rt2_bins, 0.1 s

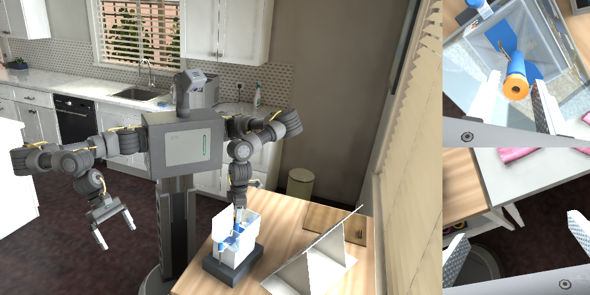R 480 -354 284, 47 33 -82, 58 -82 0, 110. L 474 96 246, 0 0 -100, 96 -28 0, 36. Base. Camera 1372 -379 1016, -83 36 -42, 38 92 4

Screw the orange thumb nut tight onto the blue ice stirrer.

0 128 128 128 128 128 128 0 128 128 128 128 128 170 172 128 128 128
